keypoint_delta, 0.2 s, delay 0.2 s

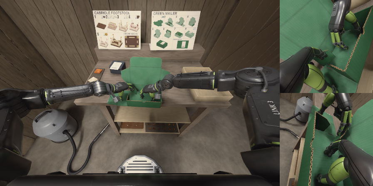R 54 530 411, 1 100 1, -89 0 47, 57, tips 16 10 124, 24 83 125, 6 83 125, -10 41 66, -21 39 60. L -90 503 427, 17 97 19, -67 26 -70, 92, tips 15 7 124, 24 -100 125, 6 -100 125, -10 -40 66, -21 -39 59. Base. Head 0 49. Camera 1407, 0 75 66, 100 0 0

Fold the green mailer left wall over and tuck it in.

R504511497480500507514499489t500509499i499495500m500495499r500500497l500500498 L530506505512503504486487530t500500500i500500500m500499500r500500500l500500500 B500500500 E500499
